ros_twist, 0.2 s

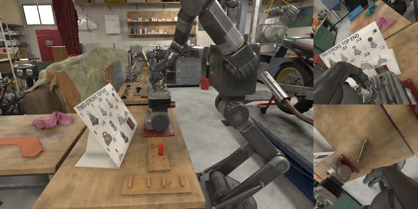R 411 -303 262, -26 97 0, 2 1 -100, 66, tips 15 6 124, 24 87 125, 6 88 126, -10 40 66, -21 39 59. L 382 36 269, 0 -1 -100, -96 -27 0, 28, tips 15 -25 124, 23 -68 126, 7 -69 125, -10 -40 66, -21 -39 59. Base. Camera 364 1035 499, 3 -94 -33, -100 -3 -2

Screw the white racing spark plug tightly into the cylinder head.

right_twist: {linear: {x: 0.002, y: -0.001, z: -0.001}, angular: {x: 0.00, y: 0.00, z: 0.00}}
right_gripper: {position: 0.066}
right_thumb: {thumb_x: 0.000, thumb_y: 0.000, thumb_z: 0.000}
right_index: {index_x: 0.000, index_y: 0.000, index_z: 0.000}
right_middle: {middle_x: 0.000, middle_y: 0.000, middle_z: 0.000}
right_ring: {ring_x: 0.000, ring_y: 0.000, ring_z: 0.000}
right_little: {little_x: 0.000, little_y: 0.000, little_z: 0.000}
left_twist: {linear: {x: 0.003, y: 0.003, z: -0.003}, angular: {x: 0.03, y: 0.01, z: 2.05}}
left_gripper: {position: 0.028}
left_thumb: {thumb_x: 0.000, thumb_y: 0.000, thumb_z: 0.000}
left_index: {index_x: 0.000, index_y: 0.000, index_z: 0.000}
left_middle: {middle_x: 0.000, middle_y: 0.000, middle_z: 0.000}
left_ring: {ring_x: 0.000, ring_y: 0.000, ring_z: 0.000}
left_little: {little_x: 0.000, little_y: 0.000, little_z: 0.000}
cmd_vel: {linear: {x: 0.000, y: 0.000}, angular: {z: 0.00}}
